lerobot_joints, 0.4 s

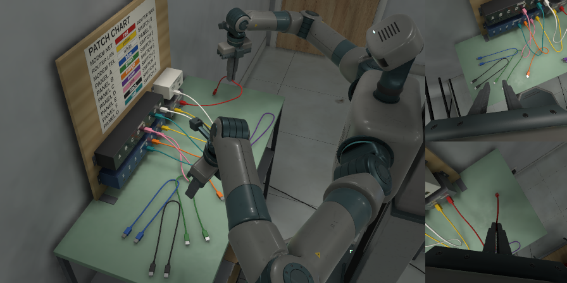R joints 86 55 -73 107 -93 104 -88, 591 -350 163, 7 -5 -100, -66 -75 -1, 4. L joints 130 73 -105 135 -82 83 -134, 473 336 259, 35 -10 -93, -26 -96 1, 36. Torso joints 632. Base. Camera 211 977 1054, 24 -70 -67, -94 -34 2
{"right_j1.pos": 86.1, "right_j2.pos": 55.0, "right_j3.pos": -72.6, "right_j4.pos": 106.8, "right_j5.pos": -93.4, "right_j6.pos": 104.0, "right_j7.pos": -88.4, "right_grip.pos": 3, "left_j1.pos": 129.6, "left_j2.pos": 73.1, "left_j3.pos": -105.3, "left_j4.pos": 134.8, "left_j5.pos": -81.6, "left_j6.pos": 83.0, "left_j7.pos": -133.5, "left_grip.pos": 28, "t1.pos": 632.2, "forward.pos": 0.0, "left.pos": 0.0, "turn_left.pos": 0.0}

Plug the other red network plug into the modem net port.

{"right_j1.pos": 92.1, "right_j2.pos": 54.1, "right_j3.pos": -76.7, "right_j4.pos": 99.9, "right_j5.pos": -91.3, "right_j6.pos": 104.3, "right_j7.pos": -90.0, "right_grip.pos": 0, "left_j1.pos": 129.8, "left_j2.pos": 73.1, "left_j3.pos": -105.6, "left_j4.pos": 134.8, "left_j5.pos": -81.6, "left_j6.pos": 82.9, "left_j7.pos": -133.5, "left_grip.pos": 28, "t1.pos": 632.4, "forward.pos": 0.2, "left.pos": 0.0, "turn_left.pos": 0.0}
